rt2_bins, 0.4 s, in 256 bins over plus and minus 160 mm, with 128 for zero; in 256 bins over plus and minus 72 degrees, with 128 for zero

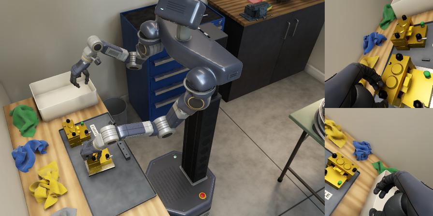R 430 -367 237, 0 0 -100, 100 0 0, 29, tips 15 25 124, 24 69 125, 6 68 125, -10 40 66, -21 39 59. L 526 36 122, 0 0 -100, -75 66 0, 28, tips 15 -26 124, 24 -68 125, 6 -68 126, -10 -40 64, -22 -39 58. Base. Camera 638 915 1272, -34 -62 -71, -88 48 0

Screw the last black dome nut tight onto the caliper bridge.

0 128 128 128 128 128 128 178 128 128 128 128 128 128 128 128 128 128 128 128 128 128 128 128 129 128 128 128 213 181 128 128 128 128 128 128 128 128 128 128 128 129 129 128 129 128 128 128
